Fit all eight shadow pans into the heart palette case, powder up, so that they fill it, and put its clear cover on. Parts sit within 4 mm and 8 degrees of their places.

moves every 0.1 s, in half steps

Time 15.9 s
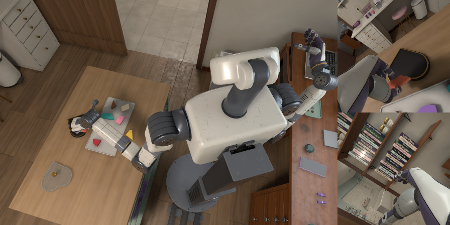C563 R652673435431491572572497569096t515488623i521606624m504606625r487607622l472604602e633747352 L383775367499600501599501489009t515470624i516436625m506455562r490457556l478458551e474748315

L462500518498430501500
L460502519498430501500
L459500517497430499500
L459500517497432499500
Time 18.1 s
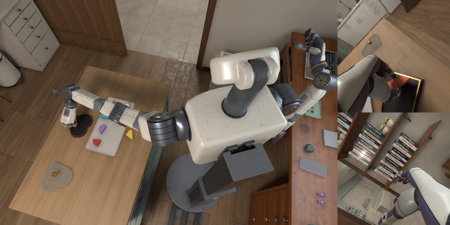C563 R652673435431491572572497569096t515488623i521606624m504606625r487607622l472604602e633747352 L363781376501600499537501593009t515470624i516436625m506455562r490457556l478458551e446722362

L500510500
L500510500
L500510500
L500510500
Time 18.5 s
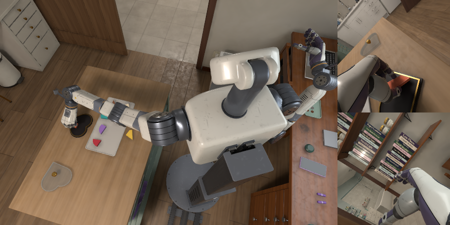C563 R652673435431491572572497569096t515488623i521606624m504606625r487607622l472604602e633747352 L363783376501600499537501593009t515470624i516436625m506455562r490457556l478458551e446722362

L499506498
L497502499
hold
Lt500493498i501508498
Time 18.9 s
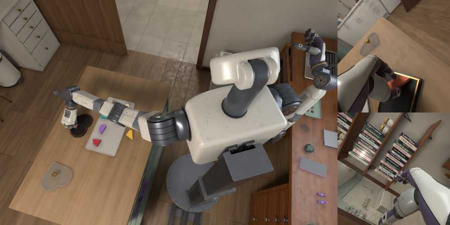C563 R652673435431491572572497569096t515488623i521606624m504606625r487607622l472604602e633747352 L363784375501600499537501593009t515470624i516436625m506455562r490457556l478458551e445721361

L500500500t500497499i500503499
Lt500501500i500499500
Lt500503500i500497500
Li500497500
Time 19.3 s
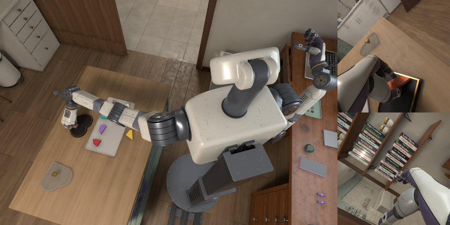C563 R652673435431491572572497569096t515488623i521606624m504606625r487607622l472604602e633747352 L363784375501600499537501593012t515472624i515434625m506455562r490457556l478458551e445721361

hold
Lt500501500m500501503r500501502l500501502
Lt500502500i500499500m500502507r500501504l500501503
Lm500502508r500503505l501502505
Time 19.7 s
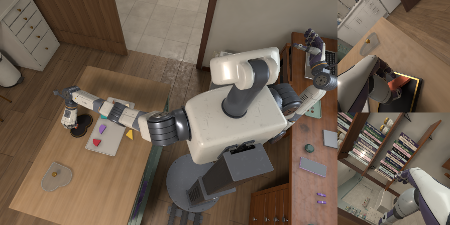C563 R652673435431491572572497569096t515488623i521606624m504606625r487607622l472604602e633747352 L363784375501600499537501593015t515474624i515432625m506456564r490458557l478459552e445721361

Li500499500m500501507r500501506l500501503
Lm500499504l500500503
Lm500500502r500499503l500500502
L501490502m500499502r500500502
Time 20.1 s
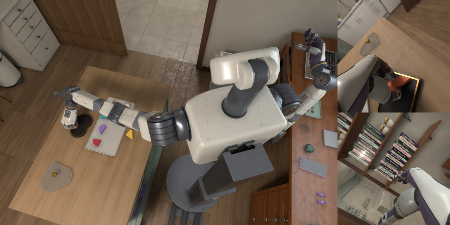C563 R652673435431491572572497569096t515488623i521606624m504606625r487607622l472604602e633747352 L363784375501600499537501593016t515475624i515431625m506457572r490459564l478460557e445721361

L503470501500502500500r500500502l500500501
L515460509502514504500l501500501
L534464519504530509500r500500501
L553476530507544512500t500504500i499496500m500500501
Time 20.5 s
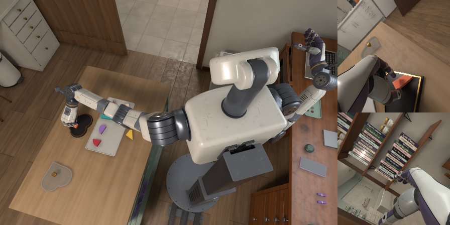C563 R652673435431491572572497569096t515488623i521606624m504606625r487607622l472604602e633747352 L366777377498600500546501589016t515475624i515431625m506456574r490459566l479460558e453728361

L563486532511552515500l500501501
L566496533512556514500i500497500e584572431
L564500534514558514500e559564396
L562502535516558513500e533550376
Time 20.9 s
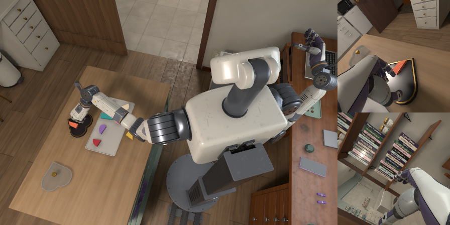C563 R652673436431491572572497569096t515488623i521606624m504606625r487607622l472604602e633747352 L378775385490599511576501565022t515479624i515427625m507456574r490460566l478461559e469743347

L564504534517558510500e528536385
L565502536519558509500e529524397
L565502538522560506500e526516407
L563502537521560504500e519508414
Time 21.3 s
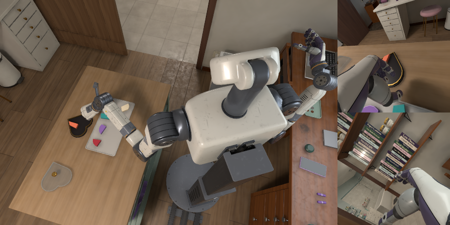C563 R652673435431491572572497569096t515488623i521606624m504606625r487607622l472604602e633747352 L391775392491596528595501530022t515479624i515427625m507456574r490460566l478461559e475748326

L560502536520558502500
L558502535522558500500
L558502536523558497500
L558502536522558495500
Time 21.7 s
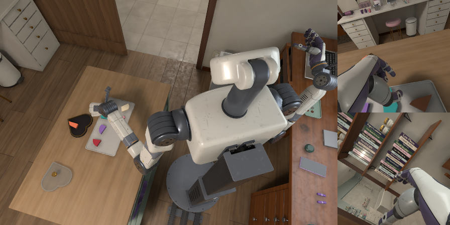C563 R652673435431491572572497569096t515488623i521606624m504606625r487607622l472604602e633747352 L404776400505591542599500489022t515479624i515427625m507456574r490460566l478461559e476748312

L559504538522558495500
L551508533519552494500
L535518522513538495500
L517524510507520495500
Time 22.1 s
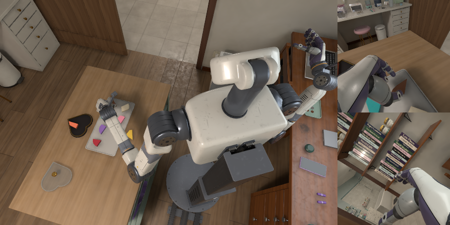C563 R652673435431491572572497569096t515488623i521606624m504606625r487607622l472604602e633747352 L416777407523585547590500456022t515479624i515427625m507456574r490460566l478461559e470745303

hold
L501506502502502499500
hold
hold
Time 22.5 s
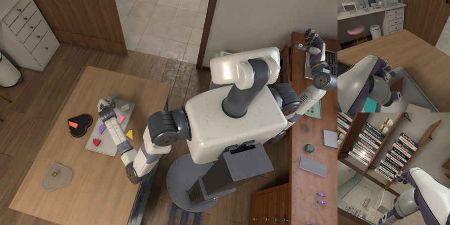C563 R652673435431491572572497569096t515488623i521606624m504606625r487607622l472604602e633747352 L417779408526584548588499453022t515479624i515427625m507456574r490460566l478461559e469744302

L499508498
L500514500
L500522500502498499500
L500522500t501496500i500504500
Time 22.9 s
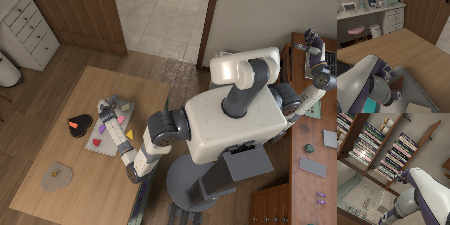C563 R652673435431491572572497569096t515488623i521606624m504606625r487607622l472604602e633747352 L417781407526584548588499453022t515479624i515427625m507456574r490460566l478461559e469744302

L500520500
L500514500
L501508502t500499500
Lt500495499i500506499m500500498r500500498l501500499
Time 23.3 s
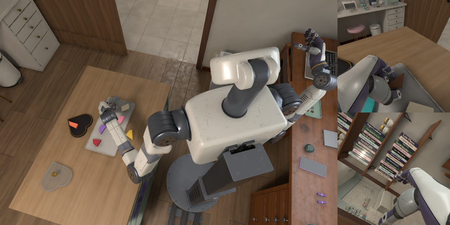C563 R652673435431491572572497569096t515488623i521606624m504606625r487607622l472604602e633747352 L417785408526583549588500453017t515475624i515431625m507456574r490460566l478461559e470745302

L500500500t500501500i500501500m499500500r500501500l501500500
Lt500496500i500505499m500500499r500500499l500500499
Lt500493501i500502501m500500501r500500501l500500501
hold
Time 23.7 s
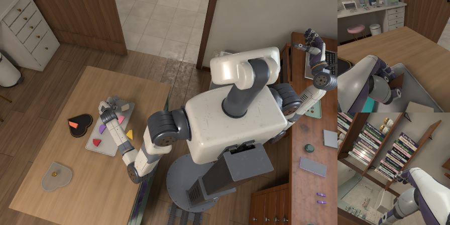C563 R652673435431491572572497569096t515488623i521606624m504606625r487607622l472604602e633747352 L417785408526584549588500453012t515472624i515434625m506457573r490460565l479461559e470745302

Lt500501500i499500500
Lt500499499i501506498m500500499r500500499l500500499
Lt500495498i501511497m500500497r500500497l500500497
Lt500493498i501509498l501500497
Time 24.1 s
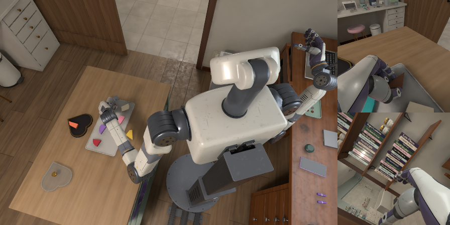C563 R652673435431491572572497569096t515488623i521606624m504606625r487607622l472604602e633747352 L417785408526584549588500453011t515472624i515436625m506456573r490460565l479461558e470745302

Lt500490498i501509498m500500497r500500497l501499497
Lt500489497m500500497r500500497
Li502510497m500500497r500500497l500500498
Lt501489497m500500497r500500497l500500498
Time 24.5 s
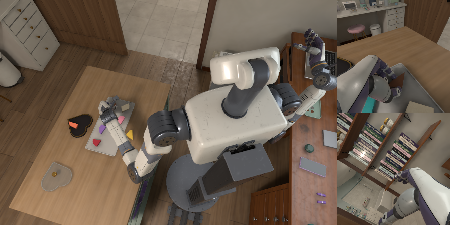C563 R652673435431491572572497569096t515488623i521606624m504606625r487607622l472604602e633747352 L417785408526584548588500453010t515471624i515436625m507456569r490460561l479460555e470745302

Li502511497m500500497r500500497l500500498
L500488500t501490498i501509498m500500497l500499498
L499466498t501491498i501508498m500500497r500499498l500499498
L480452482500494500500t501492498m500500497
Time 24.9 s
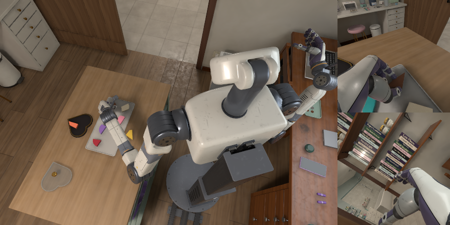C563 R652673435431491572572497569096t515488623i521606624m504606625r487607622l472604602e633747352 L417782407526583549589500453010t515471624i516436625m507456565r490460558l479459552e470745302

L447456455500484500500t501493498i501508498m500499498l500499499
L420470432500474500500i501507498r499499499
L408484423500470500500m500499500r499498499
L404496419500468500500m500500501e492490480
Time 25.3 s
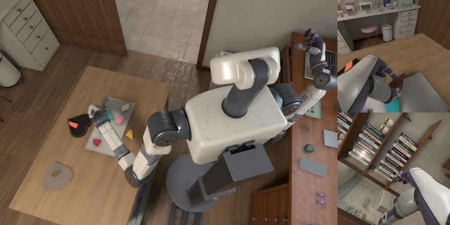C563 R652673435431491572572497569096t515488623i521606624m504606625r487607622l472604602e633747352 L405775398519583552594500465010t515471624i516436625m507455563r490459557l478458551e468743298

L404500421500468500500t500494499r500499500e489490485
L404502421498468501500e489492489
L404500421498468501500m500500501r500500501l500500501
L404500421500468500500t501493499i500506499
